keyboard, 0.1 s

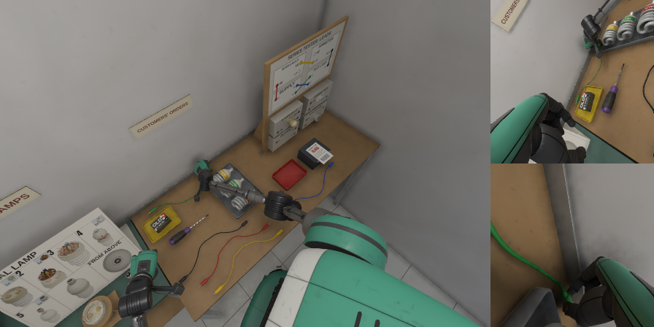R -232 1033 644, 34 76 55, -82 -4 57, 0, tips 14 36 125, 16 58 126, 7 45 63, -10 42 56, -22 41 51. L -347 848 152, -26 96 7, 12 11 -99, 20, tips 15 -22 124, 15 -71 125, 6 -43 74, -10 -40 66, -21 -39 60. Base. Camera 1053, -3 84 55, 100 4 0

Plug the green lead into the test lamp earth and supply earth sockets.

R> r7 x1 thumb 0 -1 1 index 0 1 1 middle 0 0 2 ring 0 0 1 little 0 0 1
